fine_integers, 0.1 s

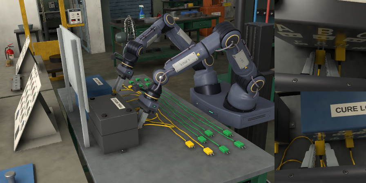R 653 -84 974, 50 0 -87, 0 -100 0, 21. L 655 210 906, 49 -1 -87, -1 -100 1, 21. Camera 1033 1238 1456, -33 -88 -35, -93 37 -6
65263,-8364,97359,30326,71,8124,2076,65487,21028,90642,30320,-87,7947,2091

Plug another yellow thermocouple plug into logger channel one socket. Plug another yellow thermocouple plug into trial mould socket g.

65612,-8336,97393,30312,56,8195,0,65839,21049,90683,30310,-93,7981,0
